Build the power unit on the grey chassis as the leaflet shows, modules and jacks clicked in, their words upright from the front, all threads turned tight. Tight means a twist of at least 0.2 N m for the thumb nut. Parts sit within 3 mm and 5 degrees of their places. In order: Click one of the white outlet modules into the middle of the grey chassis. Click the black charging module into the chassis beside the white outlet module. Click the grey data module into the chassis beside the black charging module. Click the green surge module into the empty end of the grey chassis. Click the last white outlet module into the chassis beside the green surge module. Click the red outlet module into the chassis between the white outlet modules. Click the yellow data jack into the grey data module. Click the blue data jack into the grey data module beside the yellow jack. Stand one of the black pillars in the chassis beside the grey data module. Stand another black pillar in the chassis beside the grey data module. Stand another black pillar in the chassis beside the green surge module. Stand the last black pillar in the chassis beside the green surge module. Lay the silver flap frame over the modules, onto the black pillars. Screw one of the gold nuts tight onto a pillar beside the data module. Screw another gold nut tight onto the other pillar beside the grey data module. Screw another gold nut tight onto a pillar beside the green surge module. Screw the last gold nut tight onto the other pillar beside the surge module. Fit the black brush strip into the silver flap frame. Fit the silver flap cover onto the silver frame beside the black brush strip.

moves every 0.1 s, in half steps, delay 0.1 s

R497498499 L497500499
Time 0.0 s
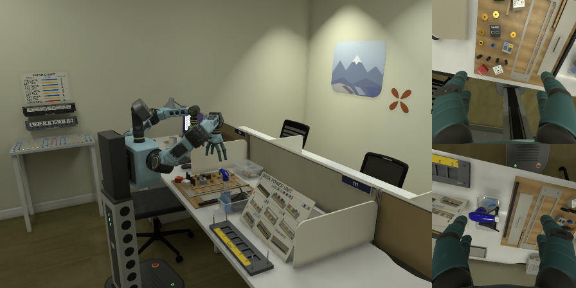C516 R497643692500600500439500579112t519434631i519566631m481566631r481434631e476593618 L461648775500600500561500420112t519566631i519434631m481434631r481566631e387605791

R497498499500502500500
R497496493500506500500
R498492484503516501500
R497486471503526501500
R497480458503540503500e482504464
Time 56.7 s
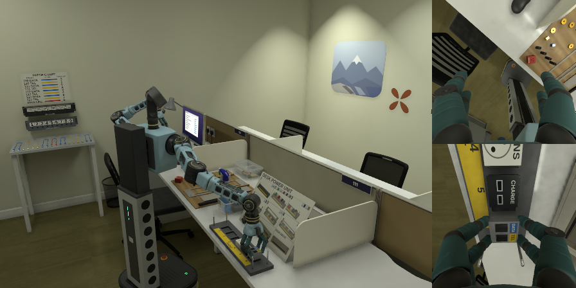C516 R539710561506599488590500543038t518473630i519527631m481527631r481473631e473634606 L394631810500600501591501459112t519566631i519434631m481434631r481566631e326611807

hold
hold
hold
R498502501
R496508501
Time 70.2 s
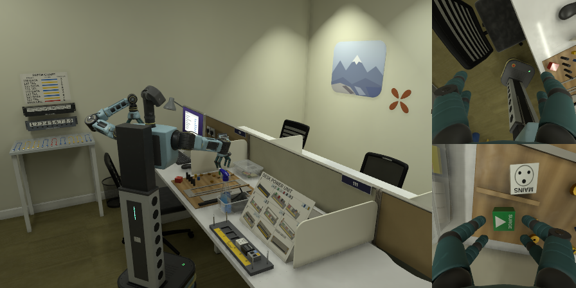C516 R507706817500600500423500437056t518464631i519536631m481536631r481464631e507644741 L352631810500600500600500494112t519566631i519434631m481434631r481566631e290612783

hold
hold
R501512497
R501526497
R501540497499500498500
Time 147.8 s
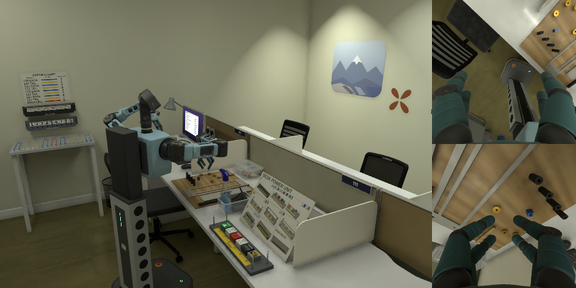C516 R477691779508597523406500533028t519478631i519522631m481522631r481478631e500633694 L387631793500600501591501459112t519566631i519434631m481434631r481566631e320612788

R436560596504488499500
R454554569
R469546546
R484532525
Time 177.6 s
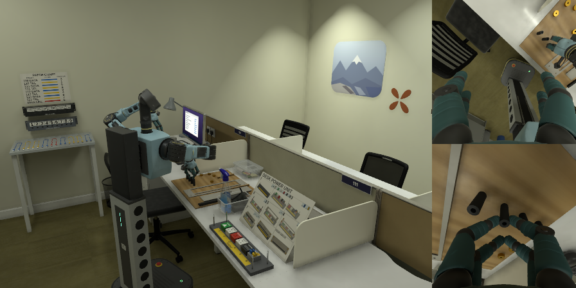C516 R454711782514597521417500556010t518488631i519514631m481507628r481495628e485642706 L387631793500600500591500459112t519566631i519434631m481434631r481566631e320612788

Rm500488494r500512494
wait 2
R499478498
R499452498
R502418495500504500500e513458501
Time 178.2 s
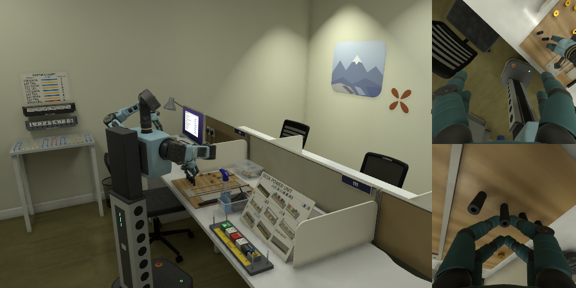C516 R454709782514597521417500556009t518489631i519514631m481506628r481495628e485642706 L387631793500600500591500459112t519566631i519434631m481434631r481566631e320612788

R508390488500510500500e521444498
R525370471500518500500
R543360449500526500500
R567370423500530500500
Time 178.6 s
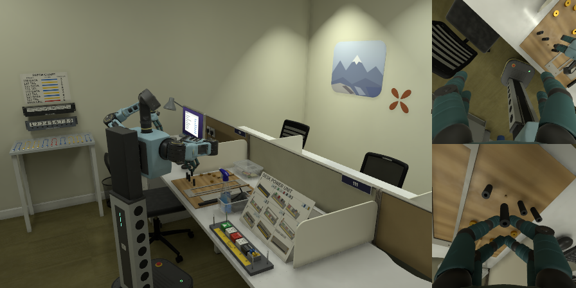C516 R456693780515597521420500560009t518489631i519514631m481506628r481495628e489635705 L387631793500600500591500459112t519566631i519434631m481434631r481566631e320612788

R586386402500532500500
R601406386498534501500
R609422378497534499500e580464392
R612432373497534499500e573470379
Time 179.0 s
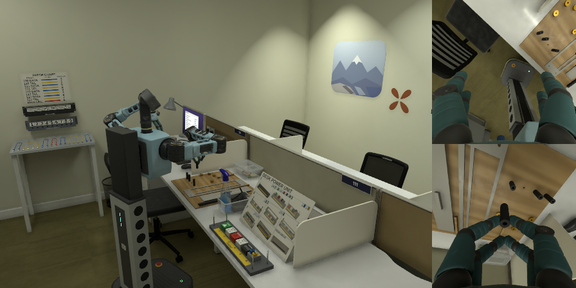C516 R469676766518596519431499572009t518489631i519514631m481506628r481495628e501627695 L387631793500600500591500459112t519566631i519434631m481434631r481566631e320612788

R614434372497534499500e564472372
R615436370497534499500e553476366
R615436370498534501500e541476362
R617438369497534499500
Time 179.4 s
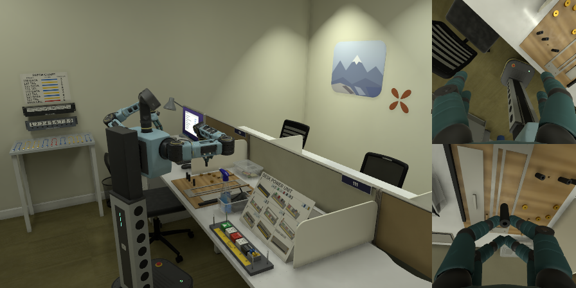C516 R486666747522596516445499583009t518489631i519514631m481506628r481495628e511623675 L387631793500600500591500459112t519566631i519434631m481434631r481566631e320612788

R615438370498534501500
R615436370497534499500
R615438370496534501500
R614438368496534500500
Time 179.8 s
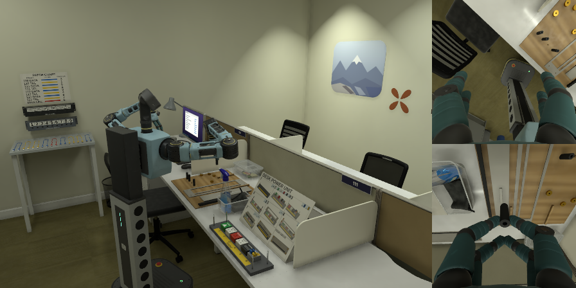C516 R504656727524596512460499592009t518489631i519514631m481506628r481495628e515620652 L387631792500600500591500459112t519566631i519434631m481434631r481566631e320612788

R613440366497534499500
R607446362497534499500
R603452355497534499500
R593462346497534499500
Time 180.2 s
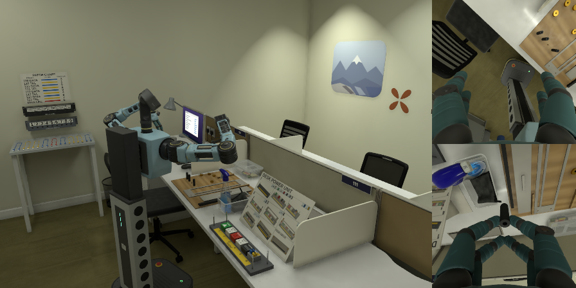C516 R521647707525597507477499597009t518489631i519514631m481506628r481495628e512619633 L387631792500600500591500459112t519566631i519434631m481434631r481566631e320612788

R583472339500534500500
R572484331498536501500
R559496327497536499500
R547508323497534499500e416516395
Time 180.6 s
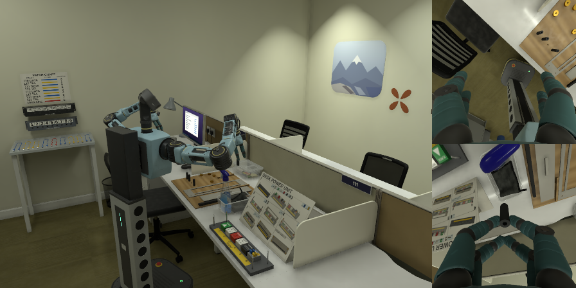C516 R534643682525597502494499600009t518489631i519514631m481506628r481495628e504620615 L387631792500600500591500459112t519566631i519434631m481434631r481566631e320612788

R536520323497534499500e406520401
R525530321499534498500e397524407
R515540323498534501500e389526419
R506548322498534501500e386524428
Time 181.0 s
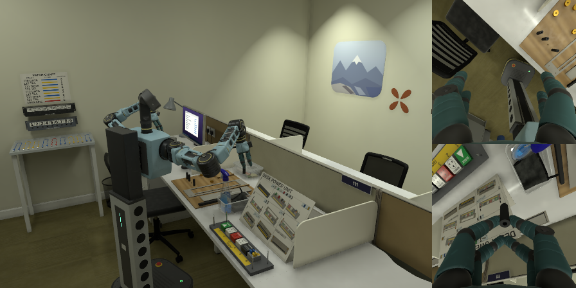C516 R539646655526597498512499599009t518489631i519514631m481506628r481495628e490623599 L387631792500600500591500459112t519566631i519434631m481434631r481566631e320612788

R500552324498534501500e381522437
R499554325497534499500e389520451
R496556324497534499500e392518460
R496558324497534499500e406516472
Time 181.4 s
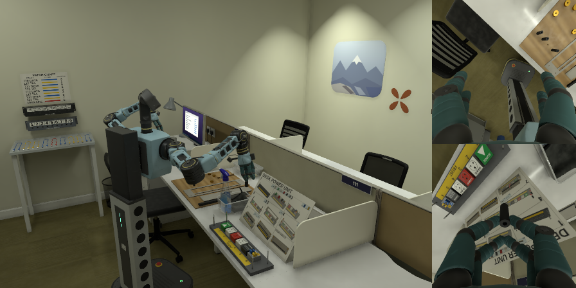C516 R540654628525597493529499596009t518489631i519514631m481506628r481495628e472626589 L387631792500600501591500459112t519566631i519434631m481434631r481566631e320612788

R496558324500534500500e415512479
R496556324500534500500e426512486
R496556324498534501500e441510491
R496556324497534499500e457510495
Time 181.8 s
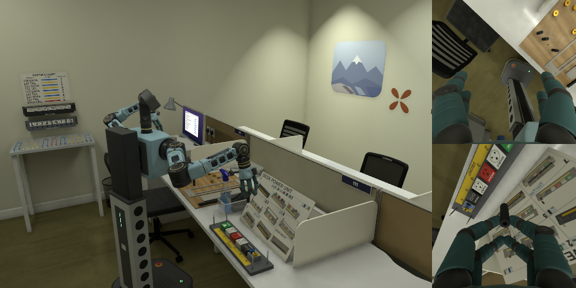C516 R540663602523597490546499589009t518489631i519514631m481506628r481495628e458629585 L387631792500600501591500459112t519566631i519434631m481434631r481566631e320612788

R496558324497534499500e473510497
R497558325497534499500
R497558325497534499500
R496556330497532499500
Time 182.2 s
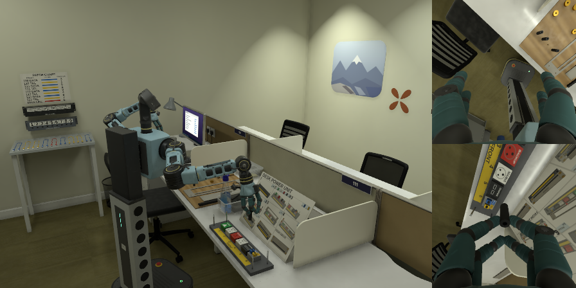C516 R539672575520597486560499580009t518489631i519514631m481506628r481495628e453630584 L387631792500600501591500459112t519566631i519434631m481434631r481566631e320612788

R495554337497532499500
R496550356496528500500
R495546376496524500500
R496542407
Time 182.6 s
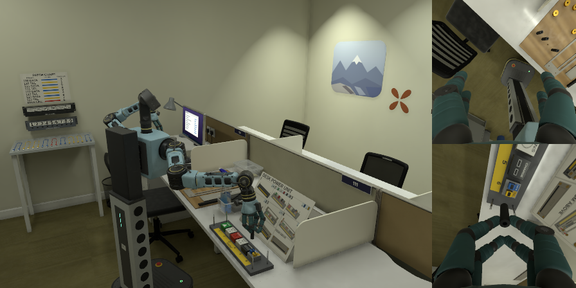C516 R539680551518597483572499569009t518489631i519514631m481506628r481495628e456631585 L387631792500600501591500459112t519566631i519434631m481434631r481566631e320612788

R496536435
R496526463
hold
hold
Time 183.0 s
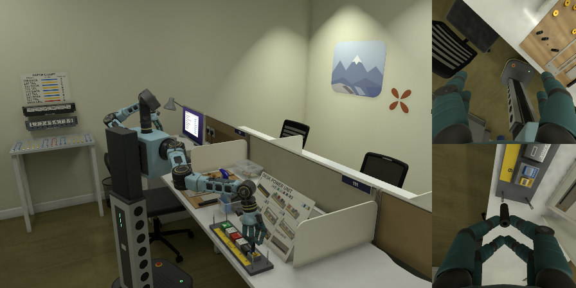C516 R539686541517597481575499566009t518489631i519514631m481506628r481495628e461632586 L387631792500600501591500459112t519566631i519434631m481434631r481566631e320612788

hold
Rt500513495i500477489
hold
hold
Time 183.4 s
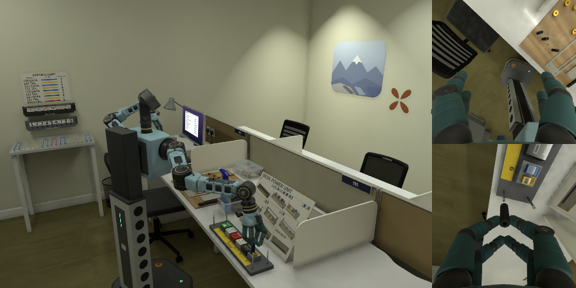C516 R538686540517597481576500565009t518488631i519514631m481506628r481495628e461632586 L387631792500600501591501459112t519566631i519434631m481434631r481566631e320612788

hold
hold
R497498503
hold
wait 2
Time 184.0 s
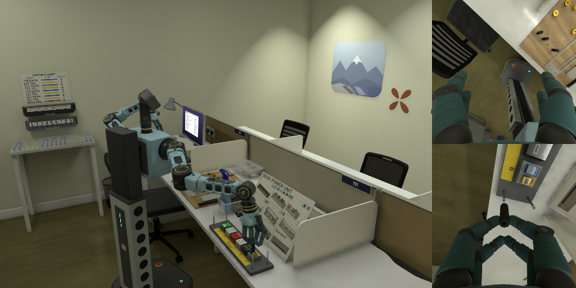C516 R538686540517597480576500565009t518488631i519513631m481506628r481495628e461632586 L387631792500600501591501459112t519566631i519434631m481434631r481566631e320612788

hold
R498508501
R498516501
R496522501
R496524501501500502500
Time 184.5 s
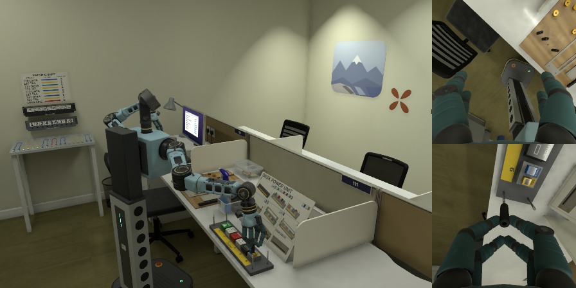C516 R538688540517597480576500565009t518488631i519513631m481506628r481495628e461633586 L387631792500600501591500459112t519566631i519434631m481434631r481566631e320612788

R496520501
R498516501
R498514501
R498514501
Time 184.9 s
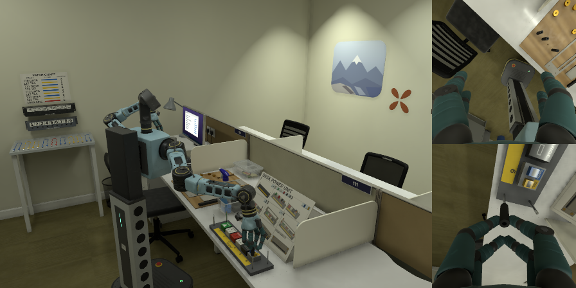C516 R538691540516597481576500565009t518488631i519513631m481506628r481495628e461634586 L387631792500600501591500459112t519566631i519434631m481434631r481566631e320612788

R498520501
R500526500
R500538500
R500546500
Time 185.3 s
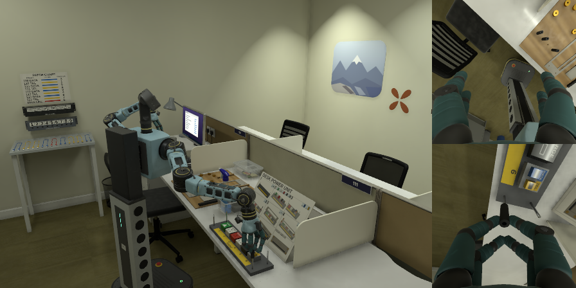C516 R538695540516597481576500565009t518488631i519513631m481506628r481495628e461635586 L387631792500600501591500459112t519566631i519434631m481434631r481566631e320612788

R498556501
R500556500
R498548501
R498538501
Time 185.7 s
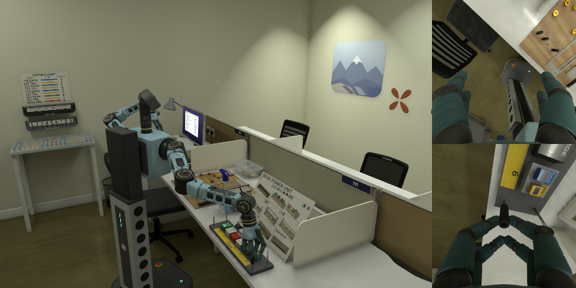C516 R538703540516597481576500565009t518488631i519513631m481506628r481495628e463638587 L388631792500600501591501459112t519566631i519434631m481434631r481566631e320612788

R499528503
R498520501
R498512501
hold
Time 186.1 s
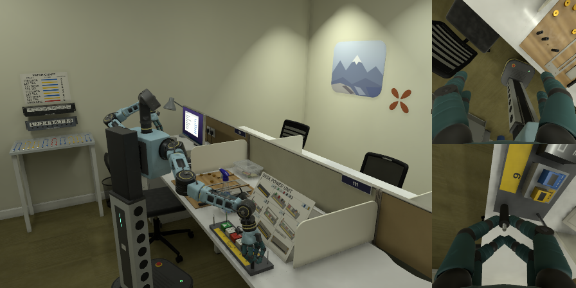C516 R538708540516597481576500565009t518488631i519513631m481506628r481495628e464640588 L387631792500600501591500459112t519566631i519434631m481434631r481566631e320612788

hold
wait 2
Rt500507497i500489496m500494497r500506497
Rt500499500i500499500m500499500r500499500
Rt500498500i500502500m500502500r500498500
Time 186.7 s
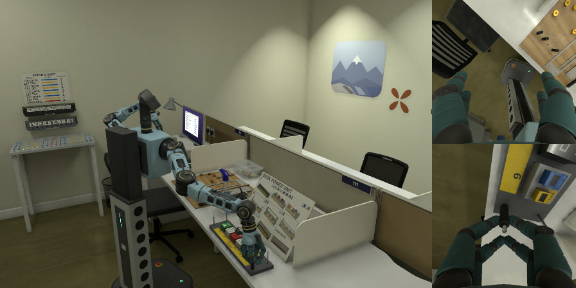C516 R538708540516597481576500565009t518488631i519513631m481506628r481495628e464640588 L387631792500600501591501459112t519566631i519434631m481434631r481566631e320612788

Rt500496500i500504500m500504500r500496500
Rt500492500i500508500m500509501r500491501
Ri500508500m500510502r500490502
Rt500496500i500503500m500509502r500490502
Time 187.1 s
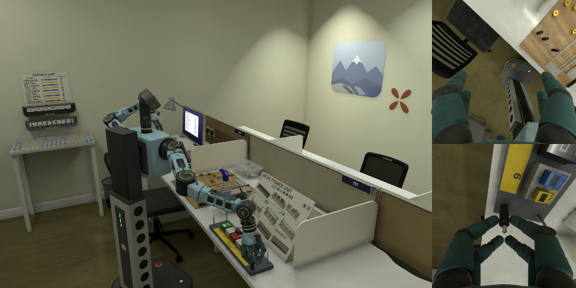C516 R538708540516597481576500565018t518483632i519517631m481510628r481490629e464640588 L387631792500600501591501459112t519566631i519434631m481434631r481566631e320612788

Rm500506502
Rm500504501r500496501
hold
hold
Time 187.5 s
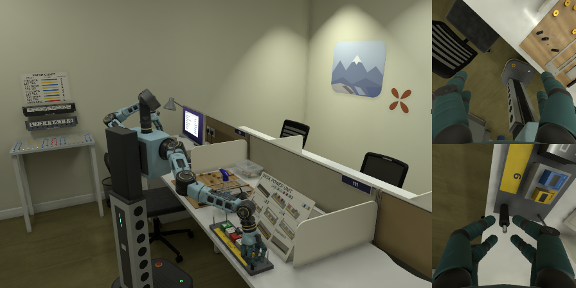C516 R538708540516597481576500565026t518479632i519521631m481520631r481481631e464640588 L387631792500600501591501459112t519566631i519434631m481434631r481566631e320612788

Rr500499500
R498494501
R498486501
R498472501
R500458500
R500450500e492492497
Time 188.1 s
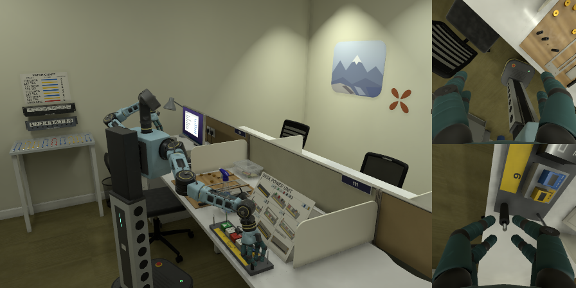C516 R538707540516597481576500565026t518479632i519521631m481520631r481480631e463639588 L387631792500600501591501459112t519566631i519434631m481434631r481566631e320612788

R498452501e492492497
R499462503e492492497
R498476501
hold
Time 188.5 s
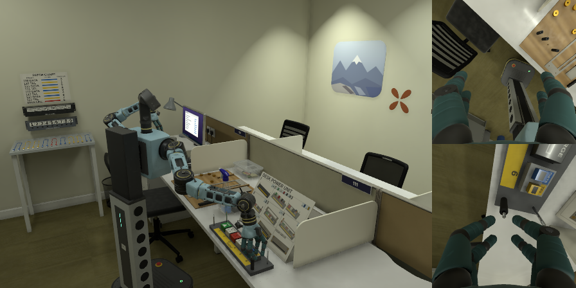C516 R538700540516597481576500565026t518479632i519521631m481520631r481480631e462638587 L387631792500600501591501459112t519566631i519434631m481434631r481566631e320612788

hold
hold
hold
R499492520m500501500r500499500
R498484544500496500500
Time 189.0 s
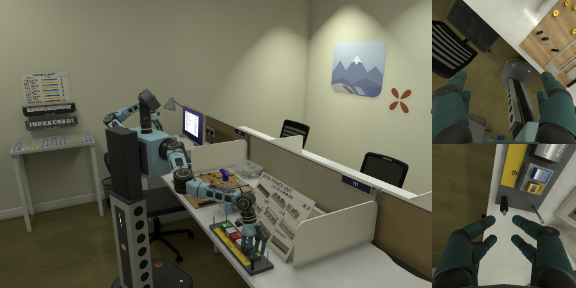C516 R538698540516597481576500565026t518479632i519521631m481520631r481480631e462637587 L387631792500600501591501459112t519566631i519434631m481434631r481566631e320612788

R497472576500490500500
R496462605500484500500
R494454633500478500500
R493448653500474500500
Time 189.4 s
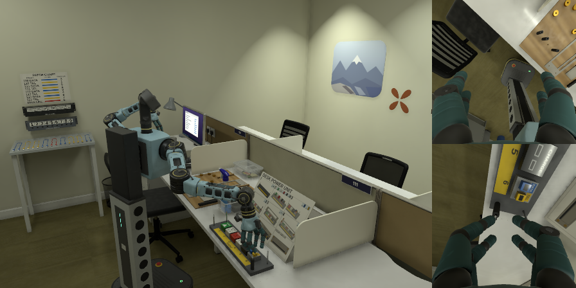C516 R538695549517597481573501568026t518479632i519521631m481521631r481479631e457636586 L387631792500600501591501459112t519566631i519434631m481434631r481566631e320612788

R493444666502472499500e464490495
R493442670503470501500e480492497
R494440672503470501500e493494498
R494440672503470501500e511492500
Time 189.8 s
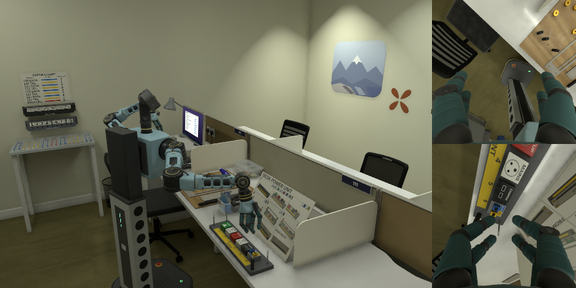C516 R538687574520596483563501578026t518479632i519521631m481521631r481479631e450634584 L387631792500600501591501459112t519566631i519434631m481434631r481566631e320612788

R494442672503470501500e522490500
R494442674503470501500e542488503
R494442674503470501500e556490506
R494442674503470501500e573490512
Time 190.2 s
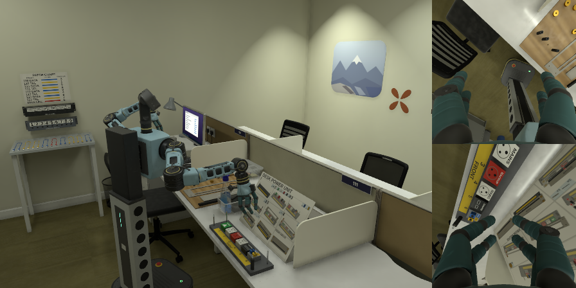C516 R537678600523596486550501587026t518479632i519521631m481521631r481479631e453632584 L387631792500600501591501459112t519566631i519434631m481434631r481566631e320612788

R494440672503470501500e584492517
R494440672501470502500
R494440672501470502500
R493440674500470500500
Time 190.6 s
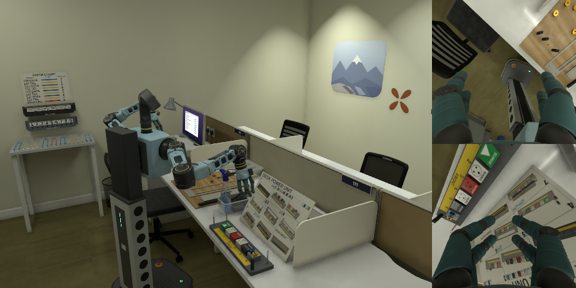C516 R537669627524597490536500593026t518479632i519521631m481521631r481479631e464631586 L387631792500600501591501459112t519566631i519434631m481434631r481566631e320612788

R493442674502470499500
R493442674502468499500
R488444674503470501500
R482448674503470501500
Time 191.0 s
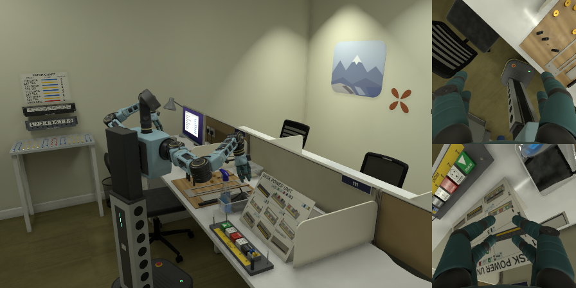C516 R537660653526596494521501598026t518479632i519521631m481521631r481479631e483626594 L387631792500600501591501459112t519566631i519434631m481434631r481566631e320612788

R468454673503470501500
R458460673502468499500
R441472669502468499500e580464623
R427484666502470499500
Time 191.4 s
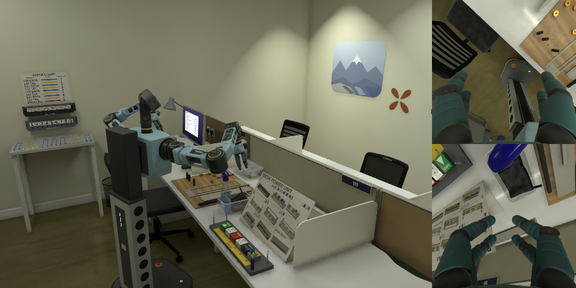C516 R534652680526597498505501600026t518479632i519521631m481521631r481479631e501621611 L388631792500600501591501459112t519566631i519434631m481434631r481566631e320612788

R414498660502470499500
R402514652502470499500
R395534644503470501500
R389550635503470501500
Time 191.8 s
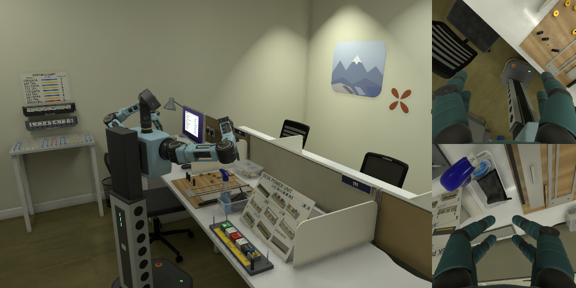C516 R522651705526596502490501599026t518479632i519521631m481521631r481479631e511617630 L387631792500600501591501459112t519566631i519434631m481434631r481566631e320612788

R388566627503470501500e517502626
R385578619503468501500e507506628
R385586613503468501500
R384590609503468501500
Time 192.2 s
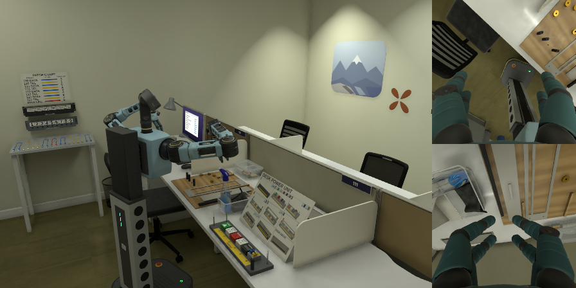C516 R506660726526596506474501597026t518479632i519521631m481521631r481479631e515616650 L387631792500600501591501459112t519566631i519434631m481434631r481566631e320612788

R385592607503470501500
R385592607503470501500
R385594607503470501500
R385592607503470501500
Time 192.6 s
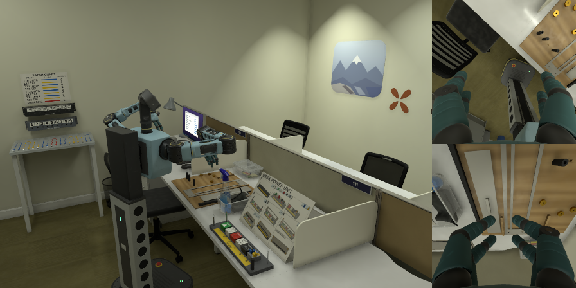C516 R489674743524597509459501591026t518479632i519521631m481521631r481479631e512620671 L387631792500600501591501459112t519566631i519434631m481434631r481566631e320612788

R388590604503470501500e437542619
R394586597503472501500e431538608
R407580586504474500500
R421572572504478500500
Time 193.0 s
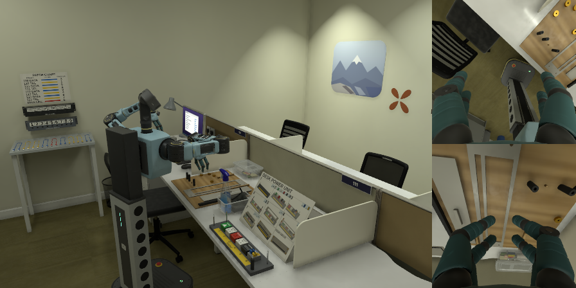C516 R472688760522597513446502584026t518479632i519521631m481521631r481479631e503627691 L387631793500600501591501459112t519566631i519434631m481434631r481566631e320612788

R441560553
R458550536
R476532520
R488518509
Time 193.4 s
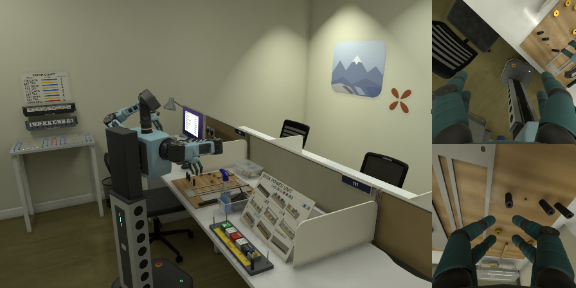C516 R462699770521597515439501579026t518479632i519521631m481521631r481479631e495632701 L387631793500600501591500459112t519566631i519434631m481434631r481566631e320612788

hold
hold
hold
hold
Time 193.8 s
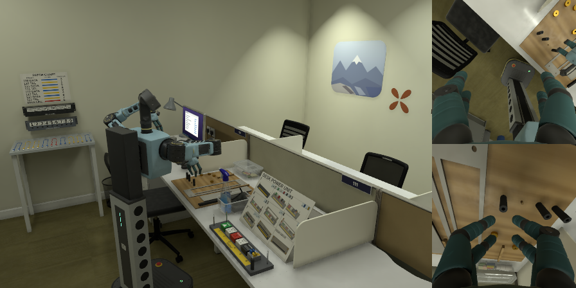C516 R460701771521596516438500579026t518479632i519521631m481521631r481479631e493634702 L387631793500600501591500459112t519566631i519434631m481434631r481566631e320612788

hold
hold
R500498496
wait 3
R500512496
R500526496500498500500
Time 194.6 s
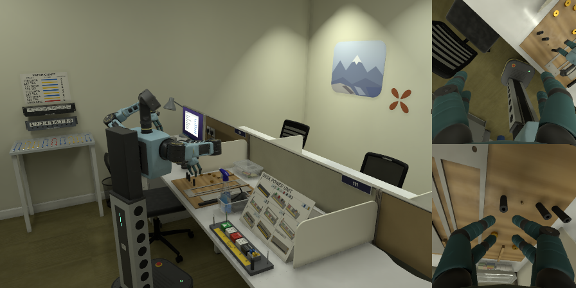C516 R460701771521596516438500579026t518479632i519521631m481521631r481479631e494634702 L387631793500600500591500459112t519566631i519434631m481434631r481566631e320612788

R502542495e494514500
R500548496
R500542496
R500536496
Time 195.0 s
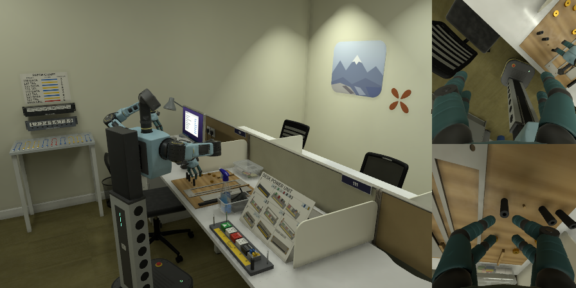C516 R460706771521596516438500578026t518479632i519521631m481521631r481479631e493635702 L387631793500600501591500459112t519566631i519434631m481434631r481566631e320611788

R499520496501500502500
hold
hold
R501500497500500500500
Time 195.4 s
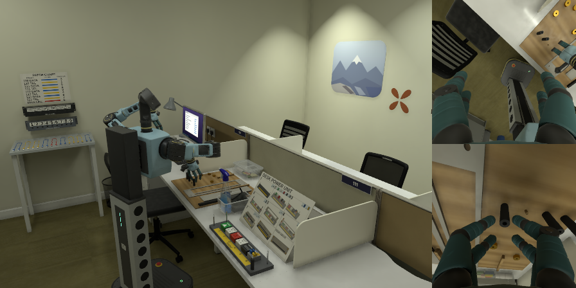C516 R460711771520597516437500578026t518479632i519521631m481521631r481479631e492638702 L387631793500600500591500459112t519566631i519434631m481434631r481566631e320611788

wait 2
Rt500506499i500495499m500496500r500504500
Ri500495499
Rt500506500i500495500m500496500r500504500
Rt500505500i500496500m500496500r500504500
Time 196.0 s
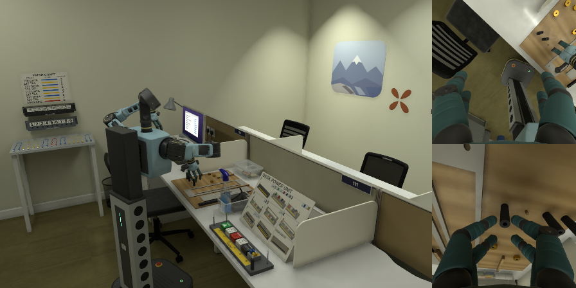C516 R460711771520597516437500578019t518483631i519518631m481519631r481481631e492638701 L387631793500600500591500459112t519566631i519434631m481434631r481566631e320611788

Rt500505500i500496500m500496500r500504500
Ri500498500m500496500r500504500
Rt501500500i500501500m500496500r500504500
Rm500496500r500504500
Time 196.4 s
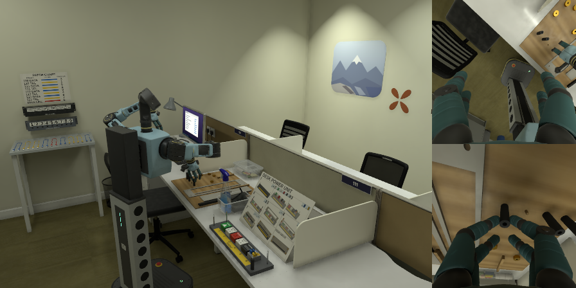C516 R460711771520597516437500578012t518487631i519516631m481514631r481485631e492638701 L387631793500600501591500459112t519566631i519434631m481434631r481566631e320611788

Rt500506498i500491497m500494498r500506498
Rt500512495i500483493m500487494r500513494
Rt500515493i500477490m500483491r500517491
hold
